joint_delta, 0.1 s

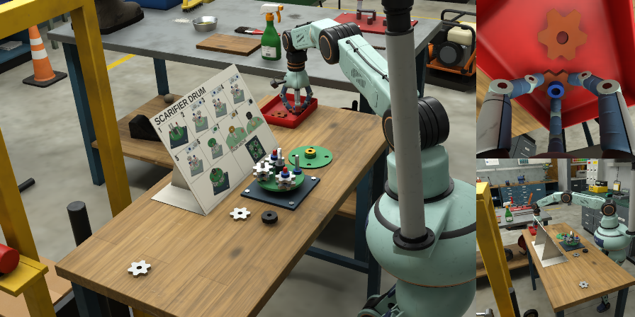R joints 41 64 42 6 68 19, 509 -450 18, 0 1 -100, 48 -88 0, 40, tips 0 -27 146, 24 14 146, -24 14 146. Torso joints 278. Base. Camera -363 1314 975, 47 -73 -50, -86 -51 -7

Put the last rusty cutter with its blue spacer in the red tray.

R500499501500500495502t500499500i500500500m499500500
